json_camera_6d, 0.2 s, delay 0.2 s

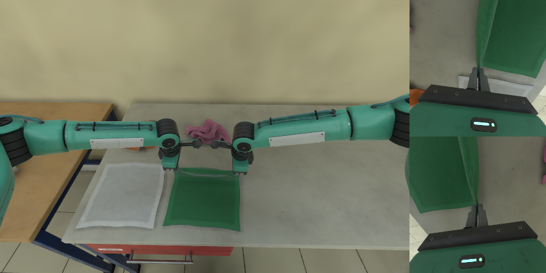R 121 135 707, 1 64 77, 7 -76 64, 4. L -115 123 719, 1 64 77, -8 77 -63, 4. Base. Head 0 46. Camera 1480, 0 -69 -72
{"right": {"position": [0.121, 0.135, 0.707], "rotation": [-0.998, -0.047, 0.048, 0.067, -0.764, 0.642], "gripper": 0.004}, "left": {"position": [-0.115, 0.123, 0.719], "rotation": [0.997, 0.056, -0.056, -0.079, 0.769, -0.635], "gripper": 0.004}, "base": [0.000, 0.000, 0.000], "head": [-0.002, 0.799]}

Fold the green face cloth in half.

{"right": {"position": [0.118, 0.138, 0.671], "rotation": [-0.998, -0.047, 0.049, 0.066, -0.826, 0.560], "gripper": 0.002}, "left": {"position": [-0.117, 0.126, 0.685], "rotation": [0.997, 0.058, -0.053, -0.078, 0.824, -0.561], "gripper": 0.002}, "base": [0.000, 0.000, 0.000], "head": [-0.002, 0.799]}
